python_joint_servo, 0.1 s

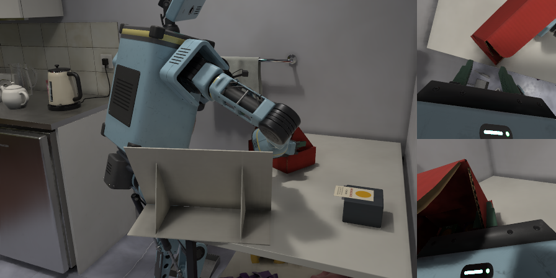R joints 59 68 -94 121 -49 -63 118, 468 -314 107, 99 3 -15, 3 -100 -1, 2. L joints 66 2 -65 124 28 -115 30, 365 -65 215, 47 -24 -85, -75 -62 -25, 58. Torso joints 478. Base. Camera -614 -1395 641, 49 81 -32, 85 -52 -3
right.servo_j([1.026, 1.182, -1.636, 2.115, -0.862, -1.108, 2.067])
right.gripper.move(0.002)
left.servo_j([1.160, 0.027, -1.129, 2.162, 0.485, -2.014, 0.530])
left.gripper.move(0.058)
torso.move(0.478)
base.move(0.000, 0.000, 0.000)

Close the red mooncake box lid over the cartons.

right.servo_j([1.023, 1.178, -1.636, 2.112, -0.870, -1.116, 2.070])
right.gripper.move(0.000)
left.servo_j([1.250, 0.012, -1.066, 2.064, 0.728, -2.015, 0.481])
left.gripper.move(0.062)
